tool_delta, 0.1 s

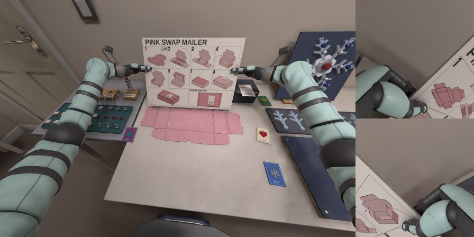R 233 274 492, -100 0 9, 8 49 87, 0, tips 13 33 104, 18 42 105, 4 44 105. L -137 275 529, 99 0 -10, -9 -48 -87, 0, tips 13 -32 105, 19 -42 105, 3 -43 105. Base. Camera 449, -2 77 63, 100 3 0

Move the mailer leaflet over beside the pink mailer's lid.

R493503500499500500500t505522490i498484492m500492496 L493496500501500500500t506476489i497515493m501506497 B500500500
